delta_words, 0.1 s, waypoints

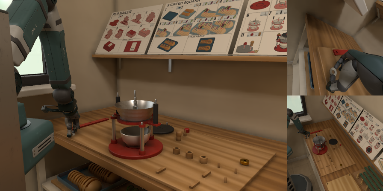R -318 374 1043, 0 100 0, 8 0 100, 14, tips 16 22 106, 18 59 108, 6 43 74. Base. Camera 382, 0 18 98, 100 0 0

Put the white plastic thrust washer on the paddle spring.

R tipaway 0 close 2t500500500i500495500m500500500 B500500500
